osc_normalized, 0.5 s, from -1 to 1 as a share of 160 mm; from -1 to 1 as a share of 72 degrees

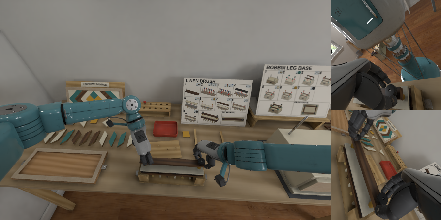R 389 -129 923, -1 0 -100, 84 54 -1, 31, tips 15 24 124, 22 70 125, 4 70 125. L 389 107 927, 0 0 -100, 83 56 0, 31, tips 15 -24 124, 21 -70 126, 4 -70 126. Base. Camera 133 5 1426, 74 4 -67, 5 -100 0

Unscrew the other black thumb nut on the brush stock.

[0.008, -0.001, -0.014, 0.000, -0.004, -0.756, 0.35, 0.000, 0.000, 0.000, 0.000, 0.000, 0.000, 0.000, 0.000, 0.000, 0.006, -0.001, -0.018, 0.002, 0.001, -0.752, 0.36, 0.000, 0.000, 0.000, 0.000, 0.000, 0.000, 0.000, 0.000, 0.000, 0.000, 0.000, 0.000]
